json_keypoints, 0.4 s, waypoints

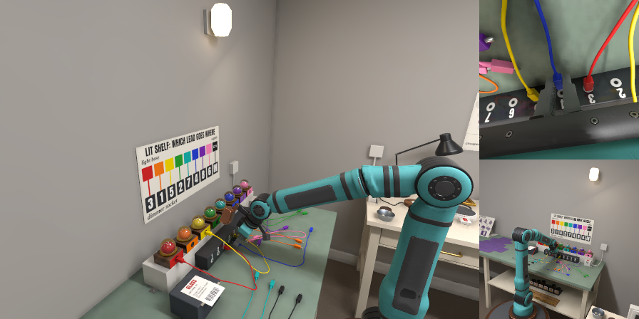R 617 154 37, 47 14 -87, -28 96 0, 12. Camera 6 828 681, 64 -71 -29, -74 -67 1
{"arm": {"points": [561.1, 137.3, 141.5, 621.6, 138.3, 36.6, 612.8, 168.8, 36.6]}}

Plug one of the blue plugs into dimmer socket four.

{"arm": {"points": [562.5, 135.0, 140.9, 621.4, 141.7, 36.1, 615.8, 161.0, 36.1]}}
